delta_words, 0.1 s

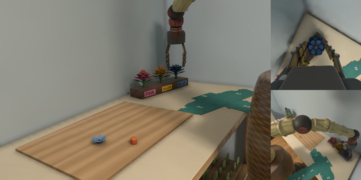R 213 223 1367, 2 98 21, 100 -1 -7, 69. Base. Camera 350, -1 26 97, 100 5 0

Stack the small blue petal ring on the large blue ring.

R up 9 tipaway 0 B500500500
